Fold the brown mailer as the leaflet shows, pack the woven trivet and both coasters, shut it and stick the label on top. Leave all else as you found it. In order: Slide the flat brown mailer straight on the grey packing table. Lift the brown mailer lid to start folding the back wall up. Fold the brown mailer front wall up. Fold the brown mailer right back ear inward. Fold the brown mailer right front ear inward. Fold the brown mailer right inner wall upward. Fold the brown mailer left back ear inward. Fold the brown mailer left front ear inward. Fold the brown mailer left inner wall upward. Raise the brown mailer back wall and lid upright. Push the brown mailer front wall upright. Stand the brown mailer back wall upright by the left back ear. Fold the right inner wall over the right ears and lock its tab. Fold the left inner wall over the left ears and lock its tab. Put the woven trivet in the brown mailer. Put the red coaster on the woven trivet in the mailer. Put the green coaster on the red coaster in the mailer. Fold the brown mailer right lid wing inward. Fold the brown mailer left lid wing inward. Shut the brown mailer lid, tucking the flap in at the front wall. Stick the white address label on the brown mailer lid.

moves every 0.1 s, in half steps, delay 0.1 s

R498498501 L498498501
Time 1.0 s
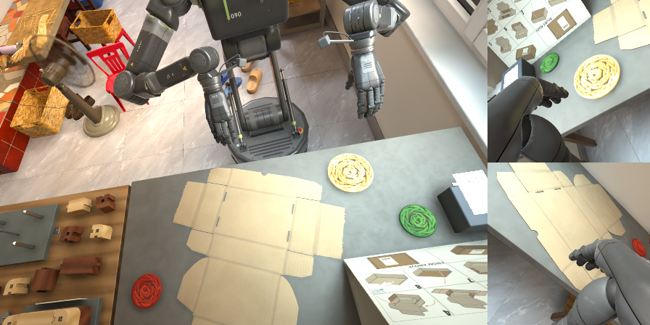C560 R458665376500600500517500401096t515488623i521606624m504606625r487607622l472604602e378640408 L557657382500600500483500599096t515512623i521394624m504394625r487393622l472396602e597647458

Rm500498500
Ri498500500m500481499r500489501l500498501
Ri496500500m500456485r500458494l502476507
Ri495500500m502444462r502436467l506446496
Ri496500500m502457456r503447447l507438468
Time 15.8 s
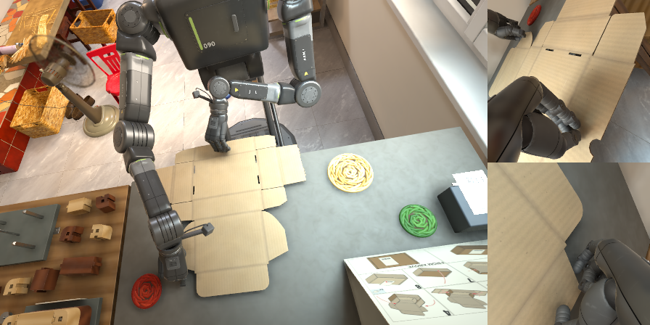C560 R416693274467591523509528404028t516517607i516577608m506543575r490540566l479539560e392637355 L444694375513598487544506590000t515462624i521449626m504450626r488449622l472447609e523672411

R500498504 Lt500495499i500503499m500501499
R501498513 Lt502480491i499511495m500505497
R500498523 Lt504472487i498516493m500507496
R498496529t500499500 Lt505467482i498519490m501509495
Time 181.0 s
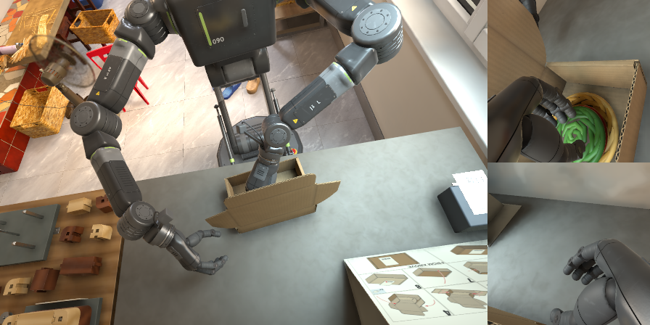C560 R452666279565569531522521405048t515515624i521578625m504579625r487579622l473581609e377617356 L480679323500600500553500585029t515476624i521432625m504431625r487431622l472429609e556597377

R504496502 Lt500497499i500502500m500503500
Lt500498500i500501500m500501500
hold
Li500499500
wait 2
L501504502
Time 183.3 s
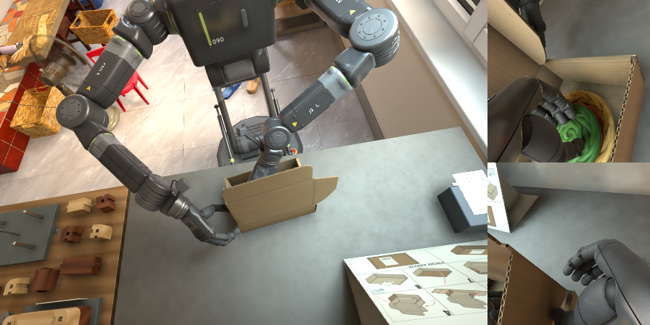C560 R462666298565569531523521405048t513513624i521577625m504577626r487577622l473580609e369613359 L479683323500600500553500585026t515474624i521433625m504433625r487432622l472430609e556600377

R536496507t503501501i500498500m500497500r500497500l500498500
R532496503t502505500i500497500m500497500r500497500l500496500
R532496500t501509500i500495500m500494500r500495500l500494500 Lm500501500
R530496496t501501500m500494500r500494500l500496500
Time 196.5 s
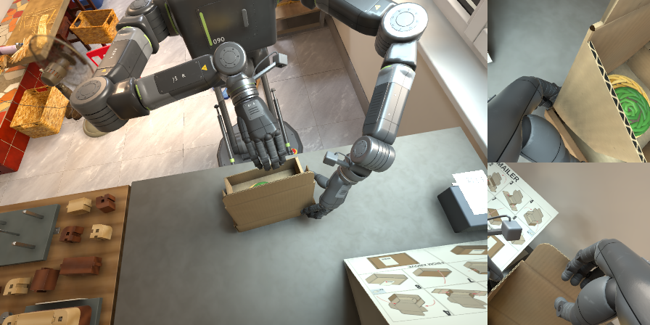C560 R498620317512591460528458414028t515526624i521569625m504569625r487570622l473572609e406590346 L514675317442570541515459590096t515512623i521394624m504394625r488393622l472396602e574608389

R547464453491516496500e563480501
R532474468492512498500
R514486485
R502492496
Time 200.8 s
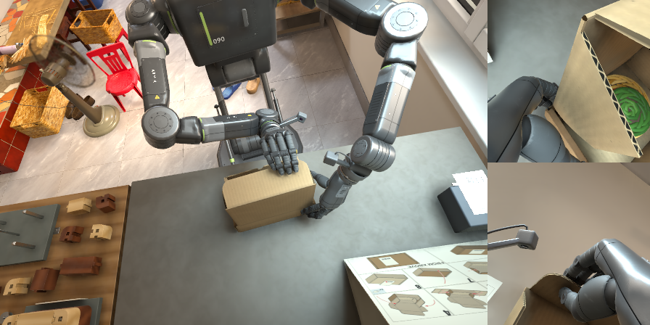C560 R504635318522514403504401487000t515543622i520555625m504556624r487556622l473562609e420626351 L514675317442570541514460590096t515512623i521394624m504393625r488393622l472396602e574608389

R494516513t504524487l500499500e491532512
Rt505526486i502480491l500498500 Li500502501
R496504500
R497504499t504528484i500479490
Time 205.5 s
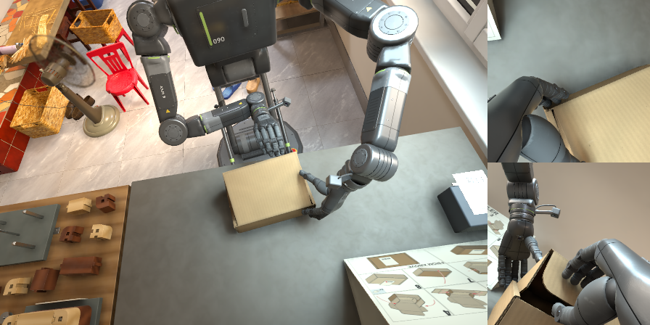C560 R497667348521540411509408461033t515522624i521571625m504570625r487572621l472574609e408664379 L512670314434559547497435576096t515512623i521396625m504394625r487392621l472396602e566605383

R500506493503500501500 L496502509490488499500
R502512492505500501500 L495504512483482498500r500503501
R503512489508500502500i499500500 L494504513484482500500e535480524
R503514489511500503500i499499500m500501500 L494504510488486500500r499504501e522486515
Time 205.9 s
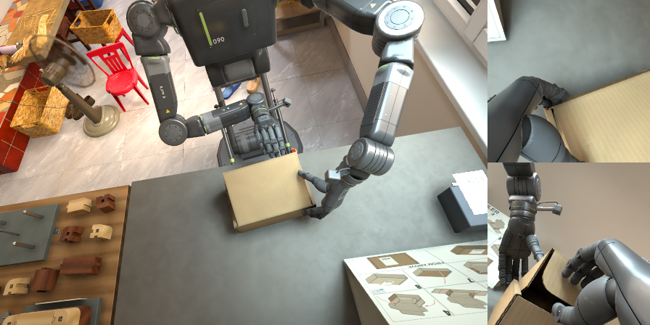C560 R497669348521542412510409459034t515522624i521572625m504571625r487572621l472574609e408664379 L512671315431563537490442581096t515512623i521396625m505394625r488392621l472396602e572602387

R501518490511500503500 L494506510490492499500m499502501e517490513
R498524497512502505500 L493510511487498498500r499505502e515496514
R497526502514502504500i501502501 L494512513487500498500
R495528507514502504500e499504505 L495514512490500499500m499501500
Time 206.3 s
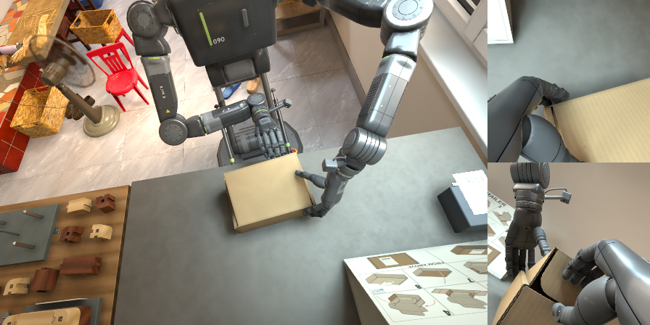C560 R497672347521547414511412454033t515522624i520570625m504571625r487572621l472574609e408664379 L512672315430566529486449585096t515512623i521396625m504394625r488392621l472396602e575601389

R494528510514500504500i501503501 L495516512490500499500
R494522513511500503500 L494514510493500500500r499505502
R493510520i500503501
R487494526503500501500
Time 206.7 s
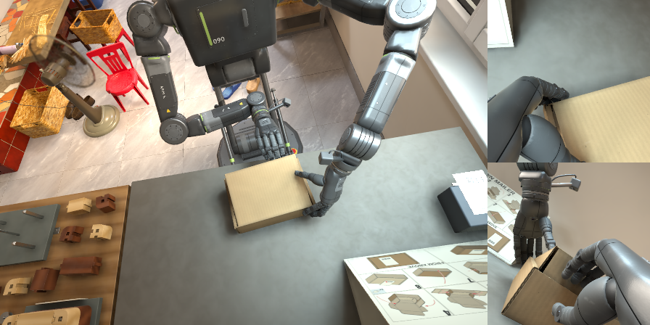C560 R496678350519555419513417446034t515522624i521572626m504572625r487572621l472574609e408666382 L511674316431569523486456589096t516513623i521396625m504394625r488393622l472396602e577601391

R475474526503498501500 Lm500499500
R459458517505496501500i500499499 L497502506500500500500
R441440502508492502500e436472472 L496506505496500500500r499502500
R425432485511490503500e415456464 L498512504492500498500t498498501m501499500
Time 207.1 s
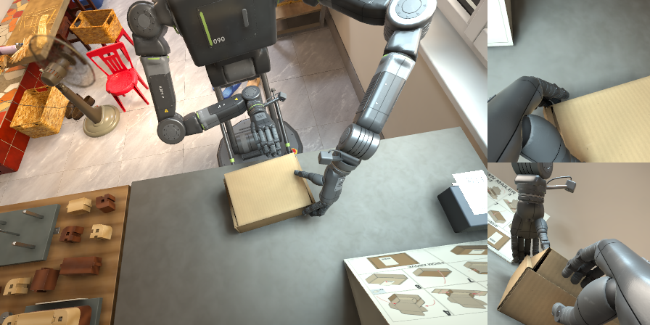C560 R491673354520558421515419444035t515522624i521572626m504572625r487572621l472574609e400664380 L511675317431569523486456589096t516514623i521396625m503394625r487395622l472396602e577601391

R410444468509490504500e396446467 L498518504489500497500
R403464456509492504500e382438480 L498520504487500498500t497496501
R402480450508494502500e379428491 L498518504487498498500t497495502r500499500
R404484445507494500500e378418501 L499512503490498499500
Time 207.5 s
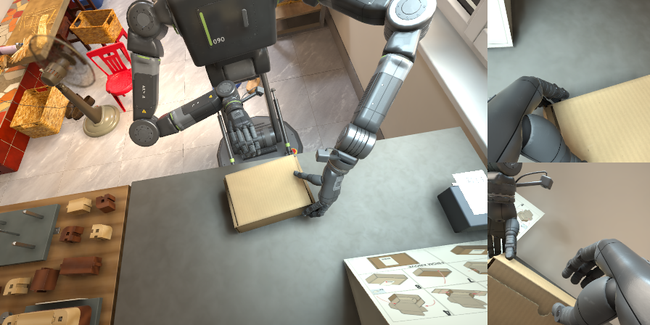C560 R476664349524563426520423440035t515522624i521572625m504572625r487572621l472574609e384655376 L511678317432571519485461591096t516515622i521396625m504394625r487396622l472396602e577602392

R403490443506494503500e382412512 L501504502493500500500t497495502r501498499
R403492443506494503500e388410525 L502496499497502499500
R403492443506496503500e397406534 L505480493504506500500t498494502
R401492444508496502500e407404542 L510462490507510500500r500499500
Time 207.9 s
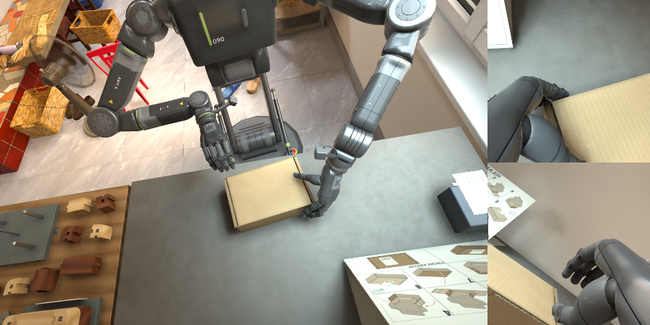C560 R454661336526568431525427437035t515522624i521572625m504572625r487572621l472574609e355633379 L511679317433572517486465593096t515512623i521396625m504394625r487394621l472396602e577602392

R403490443508496502500e418406549 L519444489504514502500t500499501
R404490445506494503500 L535434496497518499500t501496501i500504501m500504500r500505500l500501501
R408490449506494503500 L556426505486520496500t501491500i500510501m500510500r500511500l500505503
R418492453506496503500 L572430514476518491500t501488500i500511500m500512500r500512500l500507504
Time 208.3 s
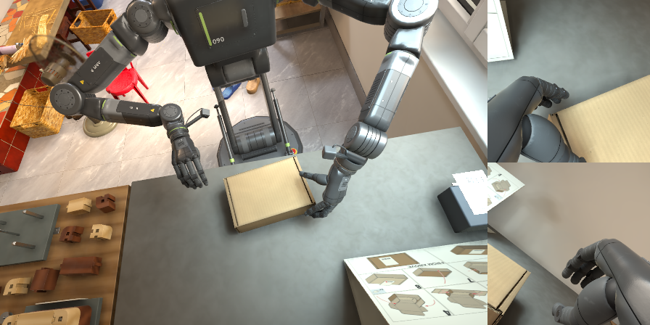C560 R435660324527572436528431434035t515522624i521572625m504572625r487572621l472574609e341616390 L516668315435572525495464593095t514507624i521399626m504395625r488396622l472396602e581601395

R435494463505496501500 L581446521470508485500t501491500m500512500r500512500l500507504e550468559
R458494475 L577468522469500478500i500507499m500512500r500512500l500509504e546466561
R480496489 L575482522470494476500i500511500m500512500r500512500l500510504e540464562
L575484522470494476500t500499498i500513500m500512500r500512500l500509503
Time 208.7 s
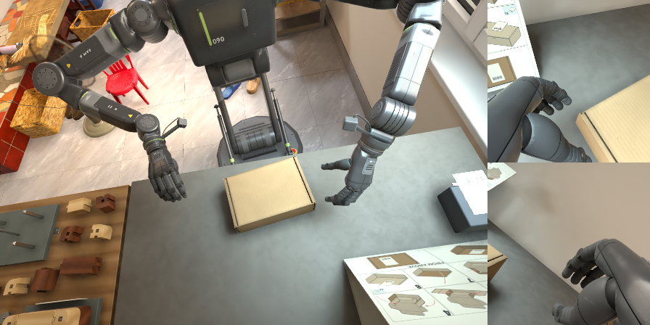C560 R423660318527574439531433432035t515522624i521572625m504572625r487572621l472574609e337610395 L532660319445583512496483599070t515495626i521410625m504411625r488412622l472406607e590594408

L572484521470494476500t500494499i500512500m500512500r500512500l500511501
L571488524470492476500t500490500i500512500m500512500r500512500l500511500
L572486521468492477500t500490500i500507500m500510500r500505500l500510499
L572484521468492477500t500489500i500505500m500505500r500505500l500510500
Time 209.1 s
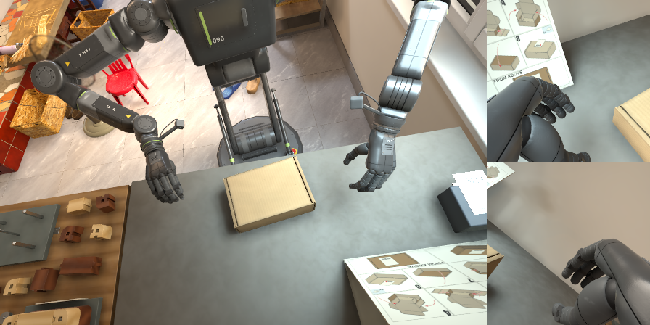C560 R423659317527574439530433432035t515522624i521572625m504572625r487572621l472574609e337610395 L547657322460591491490506599048t515489625i521426626m504426625r488427622l473420609e596591421

L572486521470494476500t500490500i500503500m500503500l500505500
L573488523470494476500t500499500l500504500
L572488521470494476500t501487497i500510498m500505498
L574488520469492474500t500497500i500501500m500501500
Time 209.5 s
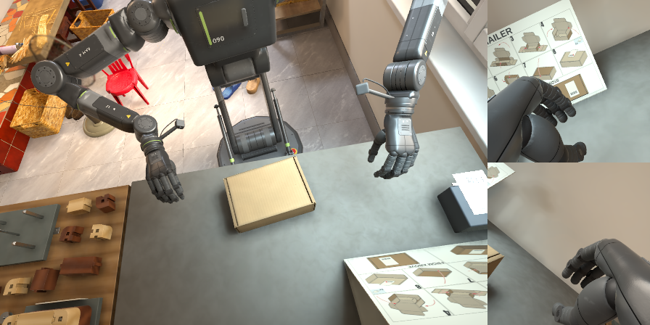C560 R423659317527574439530433432035t515522624i521572625m504572625r487572621l472574609e337610395 L562655325476592470488528595035t515481625i521430625m504430625r488430622l473428609e601596434

L574488520469492474500t500489498i500504499m500502499
L572490521469492474500t499502501i500495501m500498501
L571490519470494476500
L565490516471494477500i500497501
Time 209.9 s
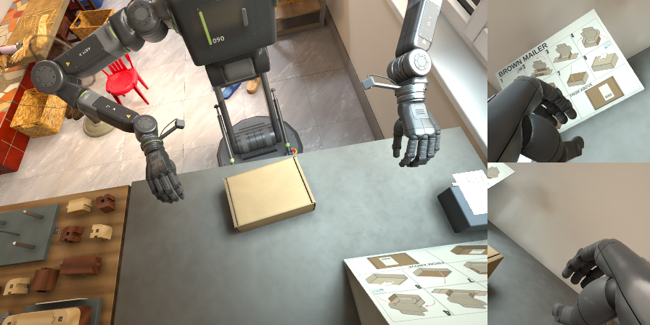C560 R423659317527574439530433432035t515522624i521572625m504572625r487572621l472574609e337610395 L577652329494586450490549586026t515473624i521433625m504432625r488430622l473428609e602602447

L551492512478494482500
L532494507486496487500
L515496503
L504498500
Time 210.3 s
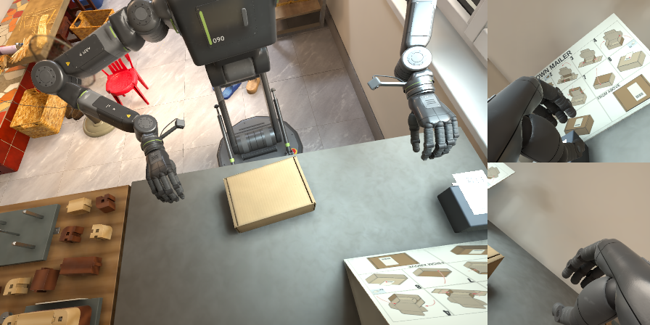C560 R423659318527574439531433432035t515522624i521572625m504572625r487572621l472574609e337610395 L587651331505579439494561579030t515476624i521431626m504431625r488430622l473428609e602604451

hold
hold
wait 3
R502500499 L501500497
hold
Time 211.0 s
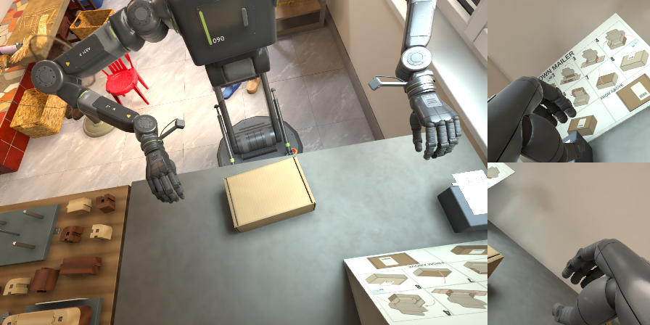C560 R423659318527574439530433432035t515522624i521572625m504572625r487572621l472574609e337610395 L587651331505579439494561579030t515476624i521431626m504431625r488430622l473428609e602604451

hold
L500500500
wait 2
B501506500
B502518500
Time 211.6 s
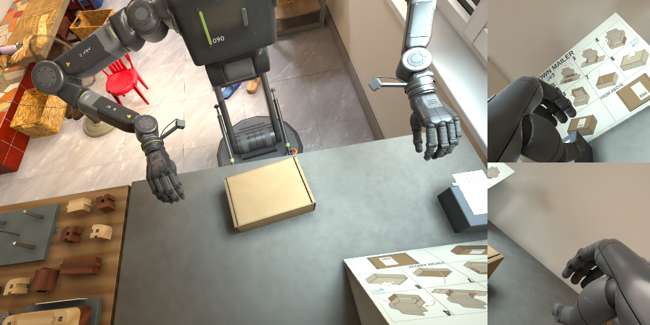C560 R423659317527574439530433432035t515522624i521572625m504572625r487572621l472574609e337610395 L587651330505579439494561579030t515476624i521431626m504431625r488430622l473428609e602604451

B504533500
R512496500 L510504501498500501500 B505546500
L513504502 B506553499
R506498499501500502500 B506551499
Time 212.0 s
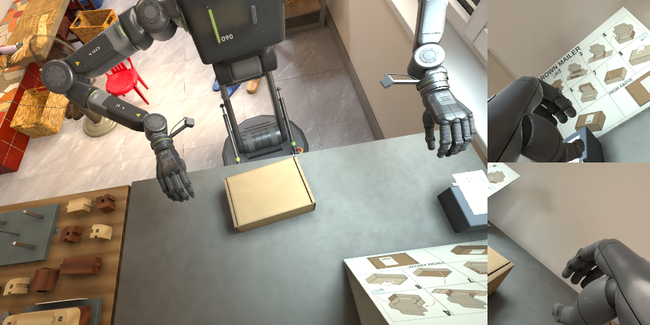C560 R437660319528574439530433432035t515522624i521572625m504572625r487572621l472574609e354610396 L601651332505579439494562578030t515476624i521431626m504431625r488430622l473428609e619604453

R497498499 B506542499
B504530500
hold
hold
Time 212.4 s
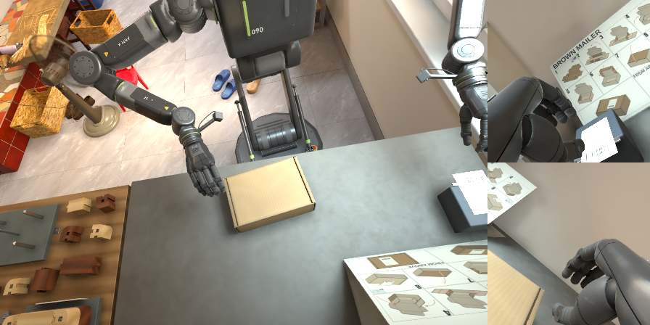C560 R454659320527575439531433432035t515522624i521572625m504572625r487572621l472574609e367610398 L618652333505579438494562578030t515476624i521431626m504431625r488430622l473428609e632604453

hold
hold
hold
hold
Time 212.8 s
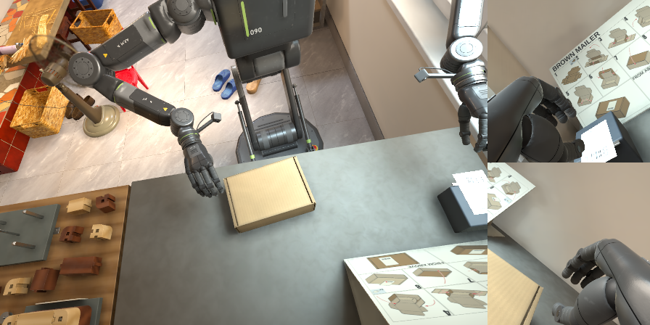C560 R451660320527574439530433432035t515522624i521572625m504572625r487572621l472574609e366610398 L616651333505579438494562578030t515476624i521431626m504431625r488430622l473428609e631604454

hold
R500500500
hold
hold
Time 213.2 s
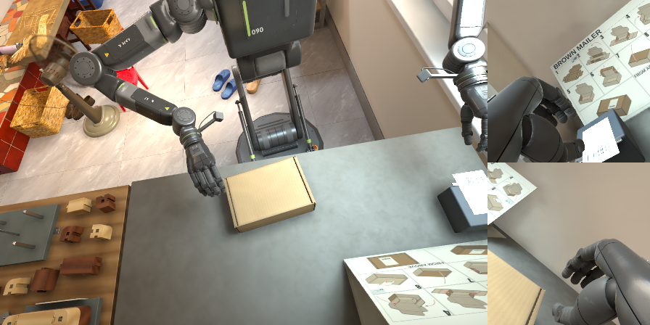C560 R453659320527574439531433432035t515522624i521572625m504572625r487572621l472574609e367610398 L617651333505579438494562578030t515476624i521431626m504431625r488430622l473428609e632604454

hold
L504518500495500499500t500497500i500502500m500501500r500503500l500503500
L507538500488500500500t501493499i500505499m500502500
L510564501484500500500t500498500i500502500m500501500l500502500
